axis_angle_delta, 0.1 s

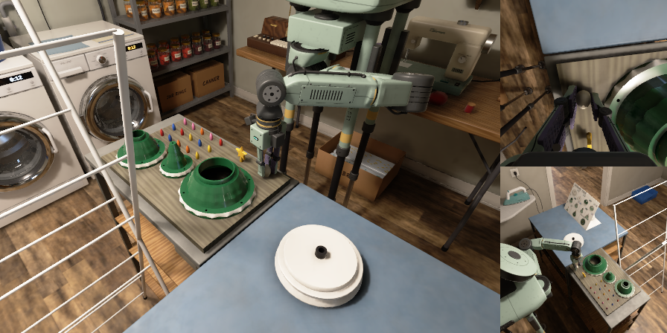R 571 116 49, 0 0 -100, 99 -12 0, 23. Base. Camera 1084 526 591, -57 -52 -63, -68 73 1

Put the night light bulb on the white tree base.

position: 0.0 0.0 0.5; gripper: 1.7
